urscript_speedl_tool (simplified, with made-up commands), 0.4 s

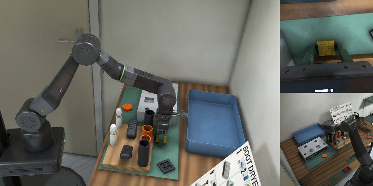R 138 839 913, 0 100 0, -12 0 -99, 61. Base. Camera 1673, 3 55 83, 100 -5 0

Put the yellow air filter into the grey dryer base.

speedl(in_tool([0.001, 0.001, 0.013, 0.00, 0.00, 0.00]), a=5)
rq_move(113)
set_base([0.000, 0.000, 0.000])
